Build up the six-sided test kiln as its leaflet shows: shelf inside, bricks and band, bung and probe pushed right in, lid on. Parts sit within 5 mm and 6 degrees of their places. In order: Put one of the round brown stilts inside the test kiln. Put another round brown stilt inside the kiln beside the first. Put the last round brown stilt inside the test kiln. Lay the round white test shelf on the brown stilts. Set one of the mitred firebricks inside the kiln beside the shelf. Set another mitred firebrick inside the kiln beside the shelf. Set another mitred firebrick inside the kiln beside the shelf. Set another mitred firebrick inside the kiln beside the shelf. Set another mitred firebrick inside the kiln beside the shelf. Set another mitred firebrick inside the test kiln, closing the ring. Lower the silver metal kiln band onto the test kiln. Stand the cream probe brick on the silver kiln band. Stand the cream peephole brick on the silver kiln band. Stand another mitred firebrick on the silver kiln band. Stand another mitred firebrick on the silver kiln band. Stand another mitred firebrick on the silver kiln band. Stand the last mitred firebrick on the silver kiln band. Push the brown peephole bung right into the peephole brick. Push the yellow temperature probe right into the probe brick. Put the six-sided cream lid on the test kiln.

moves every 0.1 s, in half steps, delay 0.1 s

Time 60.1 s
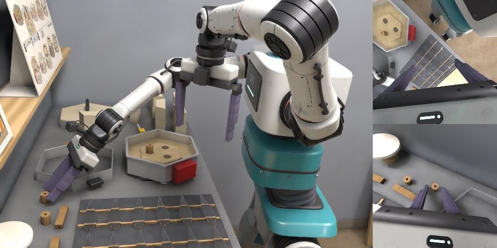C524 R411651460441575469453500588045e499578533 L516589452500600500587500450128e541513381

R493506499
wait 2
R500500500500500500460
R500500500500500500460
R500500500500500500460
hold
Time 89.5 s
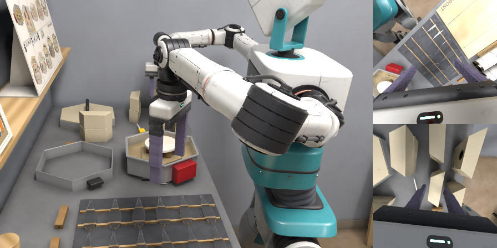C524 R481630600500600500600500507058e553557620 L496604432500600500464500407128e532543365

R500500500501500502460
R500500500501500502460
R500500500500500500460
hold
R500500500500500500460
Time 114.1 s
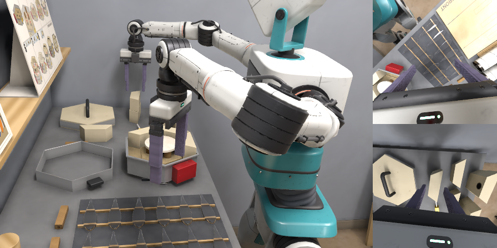C524 R451622621500600500600500507059e525553605 L496604432500600500464500407128e532543365

R498518501
R498528501
R498532501502502499500
R498526501
R499518498500500500500
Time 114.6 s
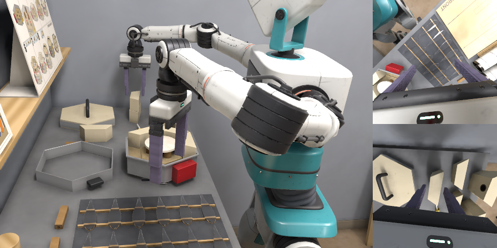C524 R451629621500600501600500506059e524556605 L496604432500600500464500407128e532543365

R500508500
hold
R500500500
R500500500500500500460
R500500500500500500460
R500500500500500500460
hold
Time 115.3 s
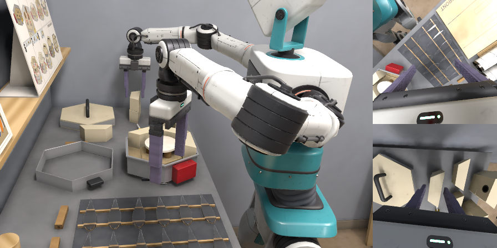C524 R451630621500600500600500506059e524556605 L496604432500600500464500407128e532543365

R500500500500500500460
R500500500500500500490
R500500500500500500490
R500500500500500500490
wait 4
R500486500
R500470496
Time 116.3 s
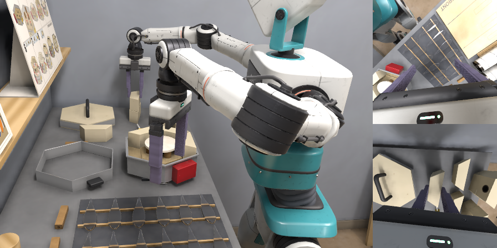C524 R451630621500600500600500506040e525556605 L496604432500600500464500407128e532543365

R506450478500504500500
R517438457500510500500e527464513
R532454425500518500500e543462521
R545478398500524500500
R550490387499526498500
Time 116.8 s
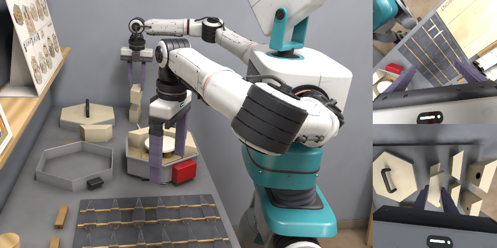C524 R456618608499600501600501496040e533548609 L496604432500600500464500407128e532543365

R550492383497526499500
R550494383497526499500
R550494383497528499500e506482498
R548492384497528499500e496478491
R550492383497526499500e487478484
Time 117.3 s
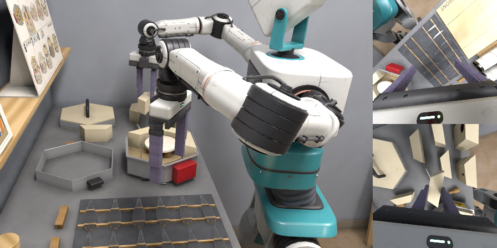C524 R470616577499600501596501471040e537544610 L496604432500600500464500407128e532543365

R549494381497526499500e480476478
R547492382497526499500e473470470
R549492381497526499500e467468461
R549492381500528500500e462466453
R549492381500528500500e460462443
